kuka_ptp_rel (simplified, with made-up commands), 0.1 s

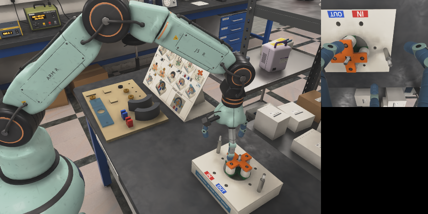R joints 41 38 79 5 58 -87, 439 -386 145, 0 0 -100, 73 69 0, 116, tips 0 -67 147, 57 33 146, -57 33 147. Torso joints 302. Base. Camera -112 -650 691, 58 58 -58, 70 -72 -3

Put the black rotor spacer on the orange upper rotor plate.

PTP_REL {A1 -1.99, A2 -1.37, A3 2.67, A4 -0.35, A5 -1.34, A6 2.36}
GRIP(98.9)
SET_thumb({thumb_x 0.0, thumb_y 2.1, thumb_z -0.2})
SET_index({index_x -3.2, index_y -2.0, index_z -0.2})
SET_middle({middle_x 2.9, middle_y -1.9, middle_z -0.2})
